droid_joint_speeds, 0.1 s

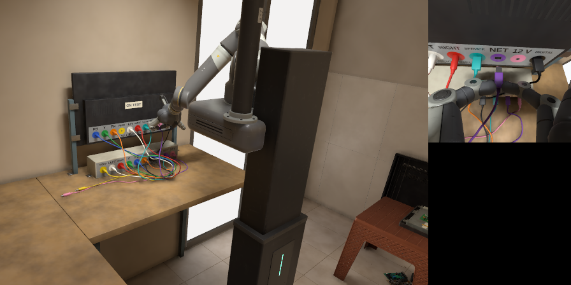R joints 50 67 43 117 30 -46 39, 688 -87 186, 71 -4 -70, -2 -100 4, 8, tips 0 -18 157, 30 127 155, 0 13 159, -30 126 156. Torso joints 975. Base. Camera -623 775 675, 69 -65 -33, -66 -74 8

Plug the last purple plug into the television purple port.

[-0.05, 0.00, -0.02, -0.12, 0.04, 0.15, -0.05, 1.00, 0.000, 0.000, 0.000, 0.000, 0.000, 0.000, 0.000, 0.000, 0.000, 0.000, 0.000, 0.000, 0.000, 0.000, 0.000, 0.00]
